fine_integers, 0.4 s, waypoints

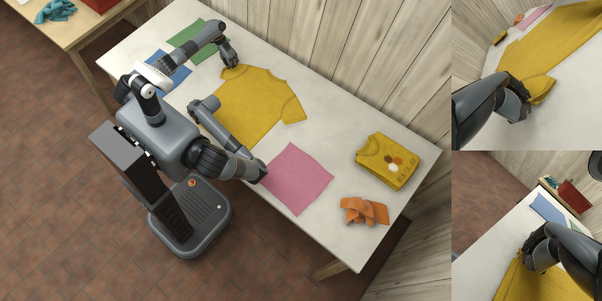R 310 142 815, 0 1 -100, -1 100 1, 0, tips 17 45 118, 25 59 122, 6 62 122, -14 64 121. L 655 241 815, 0 0 -100, -1 100 0, 0, tips 18 -45 118, 25 -59 122, 6 -61 121, -14 -63 121. Base. Camera -203 -606 2230, 30 32 -90, 67 -74 -4
30999,14177,81463,172,-31368,-188,0,1715,4513,11778,2461,5860,12223,560,6201,12200,-1407,6367,12103,65463,24087,81489,212,-31395,8,0,1752,-4517,11789,2462,-5865,12210,560,-6106,12132,-1403,-6319,12098,0,0,0

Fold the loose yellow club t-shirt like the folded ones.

30983,13664,81172,162,-31356,-195,0,2105,6494,10840,2364,4194,11647,560,5422,12037,-1394,5826,12106,65423,23647,81139,212,-31387,-1,0,2116,-6532,10845,2360,-4155,11638,560,-5360,12020,-1384,-5710,12100,-4,0,1
